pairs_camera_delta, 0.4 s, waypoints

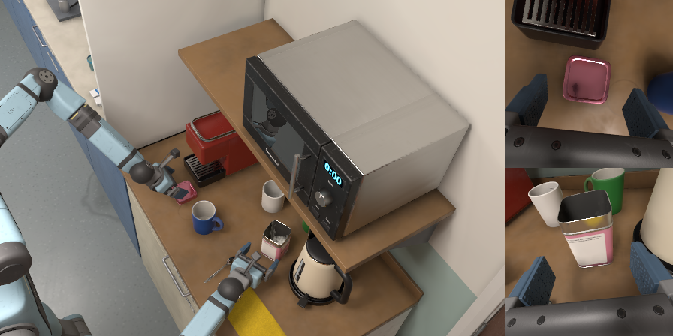R 27 278 1785, 52 -46 72, 83 46 -31, 94. L -264 53 1954, 50 24 83, 51 69 -51, 94. Camera 1658, 5 -62 -78

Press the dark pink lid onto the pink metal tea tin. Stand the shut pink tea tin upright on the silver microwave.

R: position x=+44 y=-31 z=+65 rotation rx=+7.6 ry=+4.7 rz=-2.7 | L: position x=+26 y=+22 z=+55 rotation rx=+0.0 ry=-0.2 rz=-0.1
